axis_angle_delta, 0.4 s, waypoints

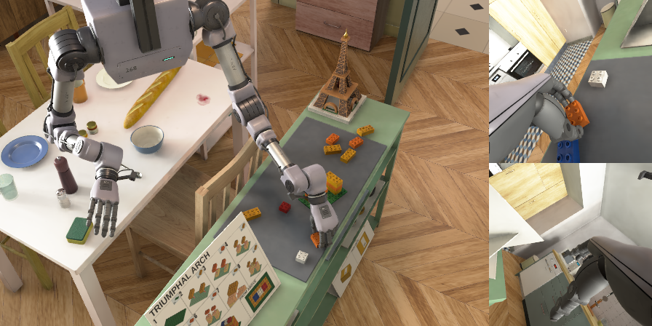R 454 -291 1104, 54 -45 -71, 79 -1 61, 96, tips 15 -12 123, 26 105 124, 5 106 125, -16 106 122, -40 102 103. L 577 355 820, 0 0 -100, -100 6 0, 45, tips 15 -16 124, 23 -76 126, 5 -75 126, -11 -40 66, -27 -38 59. Base. Camera 1493 -301 2356, -63 27 -72, 42 91 -3

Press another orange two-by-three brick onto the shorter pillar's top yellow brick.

right position: 0.0 0.0 0.0
left position: -0.1 0.1 0.7; rotation: -0.02 0.09 1.00 0.8; gripper: 2.7; thumb: 0.3 -3.4 -1.0; index: -0.1 1.6 -0.4; middle: 0.0 1.7 -0.7; ring: 0.0 0.0 -0.3; little: 0.0 0.0 -0.2
base: 0.0 0.0 0.0
